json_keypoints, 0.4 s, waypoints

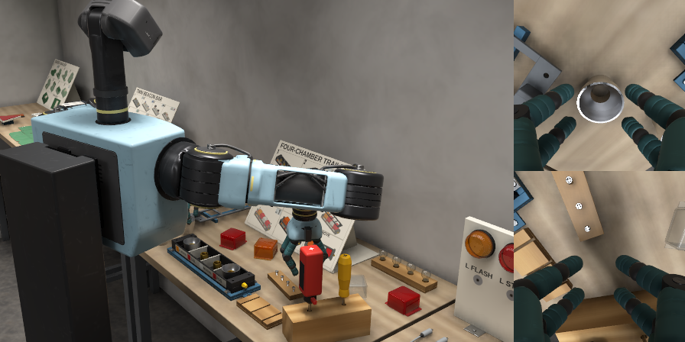R 435 -200 966, 0 0 -100, 72 -70 0, 30, tips 18 -23 131, 19 23 131, -19 23 131, -19 -24 131. L 559 340 914, -1 0 -100, -90 -43 1, 47, tips 19 32 131, 19 -32 131, -19 -32 131, -19 31 131. Base. Camera -641 -935 1666, 73 60 -33, 63 -77 -1
{"right": {"points": [435.5, -199.7, 1085.7, 417.4, -182.2, 965.7, 453.3, -217.1, 965.7], "thumb": [18.5, -23.0, 130.8], "index": [18.6, 23.2, 130.9], "middle": [-18.6, 22.9, 131.0], "ring": [-18.6, -23.6, 131.0]}, "left": {"points": [559.7, 340.4, 1034.3, 528.6, 325.8, 914.5, 589.4, 354.6, 914.1], "thumb": [19.0, 31.8, 131.3], "index": [18.6, -31.7, 131.3], "middle": [-18.6, -32.0, 130.7], "ring": [-18.6, 31.4, 130.9]}, "base": [0.0, 0.0, 0.000]}

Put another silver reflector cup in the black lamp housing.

{"right": {"points": [435.2, -199.7, 1085.7, 416.9, -182.1, 965.7, 453.2, -217.4, 965.7], "thumb": [18.4, -23.3, 130.8], "index": [18.6, 23.5, 130.8], "middle": [-18.6, 23.2, 130.9], "ring": [-18.6, -23.8, 130.6]}, "left": {"points": [559.2, 339.3, 1018.7, 536.6, 328.5, 898.8, 581.4, 349.8, 898.7], "thumb": [19.0, 22.2, 131.3], "index": [18.6, -22.4, 131.4], "middle": [-18.6, -24.2, 131.2], "ring": [-18.6, 21.9, 131.5]}}
